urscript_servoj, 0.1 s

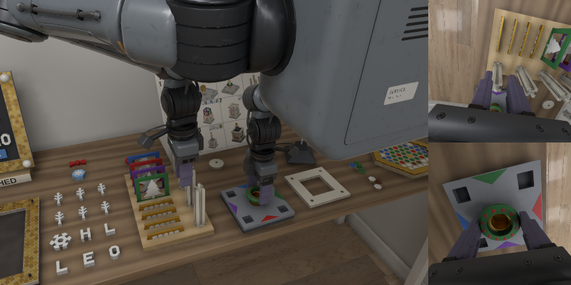R joints 64 10 -113 97 -66 -28 89, 293 -17 61, 0 0 -100, -100 5 0, 66. L joints 91 44 -125 133 -63 -22 81, 283 205 189, 0 0 -100, 100 -5 0, 26. Torso joints 671. Base. Camera -377 420 749, 76 -34 -55, -40 -92 2
servoj([1.1202, 0.1785, -1.9648, 1.6956, -1.1525, -0.4969, 1.5525]) # right
rq_move(76) # right
servoj([1.5900, 0.7642, -2.1816, 2.3212, -1.0944, -0.3840, 1.4062]) # left
rq_move(185) # left
set_torso([0.671])
set_base([0.000, 0.000, 0.0000])

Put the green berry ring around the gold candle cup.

servoj([1.1122, 0.1774, -1.9698, 1.6825, -1.1396, -0.5007, 1.5386]) # right
rq_move(98) # right
set_base([0.000, 0.000, -0.0002])
